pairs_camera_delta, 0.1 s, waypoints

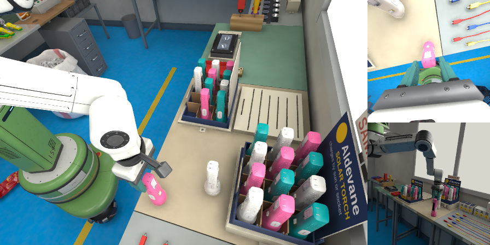R -99 142 519, 11 62 78, -35 75 -55, 51. Base. Camera 630, -11 -62 -78

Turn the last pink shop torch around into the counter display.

position x=+2 y=+13 z=+16 rotation rx=+0.0 ry=+0.1 rz=+0.0 | base forward=+0 left=+0 turn_left=+0.0
